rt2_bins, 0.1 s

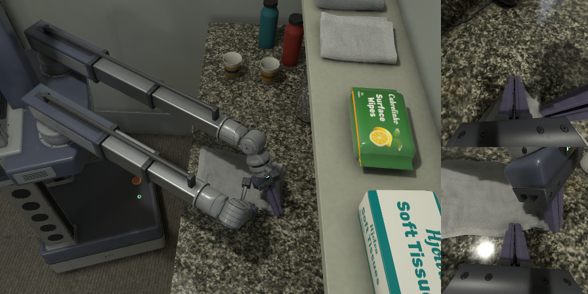R 597 -565 17, 37 47 -80, 79 -62 1, 2. L 674 -605 22, 20 -58 -79, -95 -32 0, 2. Camera 364 -1160 1174, 14 58 -80, 97 -25 -1

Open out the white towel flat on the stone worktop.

0 128 128 128 128 128 128 235 127 129 128 127 128 125 245
